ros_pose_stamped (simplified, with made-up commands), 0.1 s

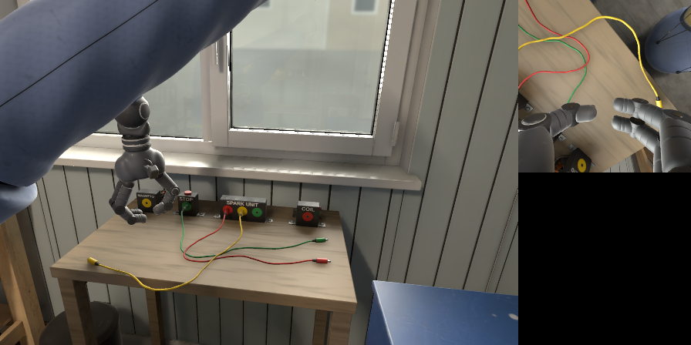R 568 -403 95, 5 -5 -100, -46 88 -6, 23, tips 0 -23 158, 15 22 160, -15 22 160. Base. Camera -171 -557 467, 93 -15 -34, -15 -99 2
pose: {position: {x: 0.5680, y: -0.4032, z: 0.0954}, orientation: {x: -0.239, y: 0.970, z: -0.028, w: 0.018}}
gripper: {position: 0.0226}
thumb: {thumb_x: 0.0000, thumb_y: -0.0233, thumb_z: 0.1584}
index: {index_x: 0.0152, index_y: 0.0216, index_z: 0.1596}
middle: {middle_x: -0.0152, middle_y: 0.0219, middle_z: 0.1600}
base: {forward: 0.0000, left: 0.0000, turn_left: 0.000}

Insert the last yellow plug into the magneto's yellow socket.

pose: {position: {x: 0.5466, y: -0.3592, z: 0.0945}, orientation: {x: -0.315, y: 0.949, z: -0.012, w: 0.012}}
index: {index_x: 0.0152, index_y: 0.0215, index_z: 0.1594}
middle: {middle_x: -0.0152, middle_y: 0.0216, middle_z: 0.1598}
